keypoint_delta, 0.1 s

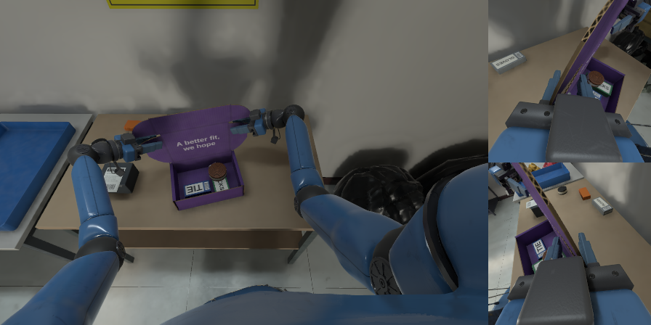R -33 617 610, -90 40 17, 19 1 98, 35. L -321 617 532, 69 40 60, 66 0 -75, 35. Base. Camera 848, 0 81 58, 100 0 0

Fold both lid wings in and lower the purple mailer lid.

R494500483502501528510501516 L513500488485501524484501510 B500500500
